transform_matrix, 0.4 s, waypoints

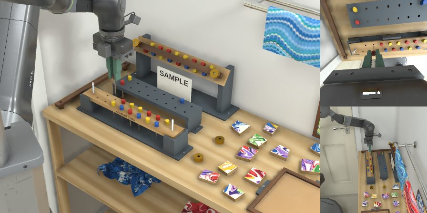R 475 -426 149, 0 0 -100, -90 -43 0, 11. Camera -747 37 944, 73 -37 -57, -44 -90 1
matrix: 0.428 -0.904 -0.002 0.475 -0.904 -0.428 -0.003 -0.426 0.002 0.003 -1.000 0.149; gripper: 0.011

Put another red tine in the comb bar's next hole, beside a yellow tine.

matrix: 0.428 -0.904 -0.002 0.474 -0.904 -0.428 -0.003 -0.425 0.002 0.003 -1.000 0.128; gripper: 0.000
